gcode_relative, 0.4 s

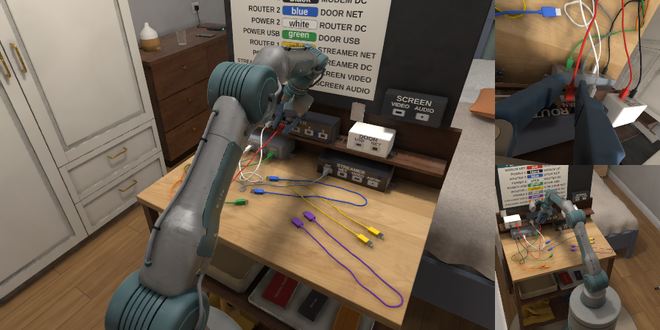R 745 56 144, 11 41 -90, 13 90 42, 24. Base. Camera -169 -275 645, 74 37 -56, 41 -91 -5

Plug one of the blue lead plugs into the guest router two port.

G91 G1 X-68.0 Y-6.4 Z20.7 A-5.9 B0.3 C-0.5 S23.5
